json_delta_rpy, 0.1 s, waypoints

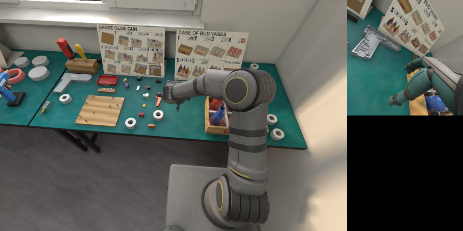R 501 152 118, 0 -2 -100, 85 -53 2, 72, tips 12 -4 104, 18 82 105, 3 81 105. Base. Head 4 57. Camera 9 164 770, 54 4 -84, 7 -100 0

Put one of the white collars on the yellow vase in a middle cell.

{"arm": {"position": {"x": -5.2, "y": 69.8, "z": -20.0}, "rotation": {"roll": 0.5, "pitch": -0.1, "yaw": 1.1}, "thumb": {"thumb_x": 0.1, "thumb_y": 0.1, "thumb_z": 0.0}, "index": {"index_x": -0.1, "index_y": 0.2, "index_z": 0.0}, "middle": {"middle_x": 0.1, "middle_y": 0.2, "middle_z": 0.0}}, "base": {"forward": -0.7, "left": 0.2, "turn_left": 0.0}, "head": {"pan": -0.7, "tilt": 0.0}}
